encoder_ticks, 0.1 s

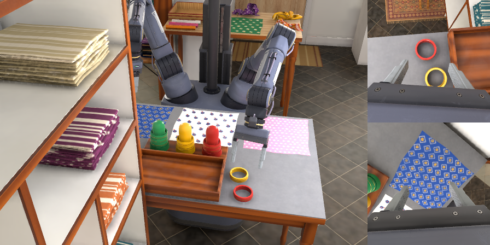R joints -28 -7 -21 110 -30 76 64, 348 -295 182, 9 -11 -99, -77 -64 0, 84. L joints 2 38 5 73 -26 42 2, 669 219 101, 48 -9 -87, -17 -98 0, 84. Torso joints 399. Base. Camera 1716 233 940, -82 -18 -55, -20 98 -2
1730,1971,1810,3300,1703,2912,2771,84,2065,2484,2110,2882,1758,2522,2070,84,399,0,0,2048

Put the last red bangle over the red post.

1730,1971,1810,3301,1704,2912,2771,84,2078,2520,2112,2841,1760,2520,2054,84,399,0,0,2048
